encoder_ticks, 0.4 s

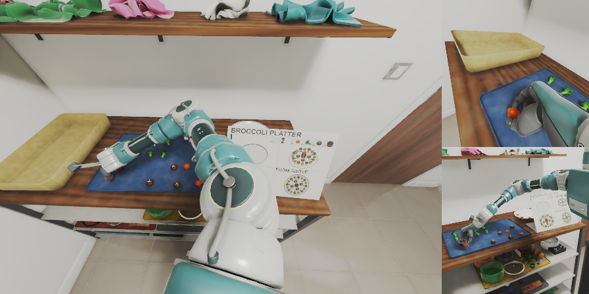R joints 70 56 -95 86 34 -45 109, 657 -294 53, 27 29 -92, 75 -66 1, 12, tips 15 26 124, 16 63 125, 7 44 65, -10 41 58, -21 40 53. Torso joints 782. Base. Head -76 48. Camera 74 -81 642, 16 -65 -75, -97 -24 0
2846,2680,966,3027,2435,1535,3287,12,15,26,124,16,63,125,7,44,65,-10,41,58,-21,40,53,782,0,0,2048,1184,2594

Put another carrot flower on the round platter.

2856,2846,970,3113,2444,1489,3348,0,17,37,121,17,54,123,7,44,63,-10,41,57,-21,41,52,782,0,0,2048,1184,2594
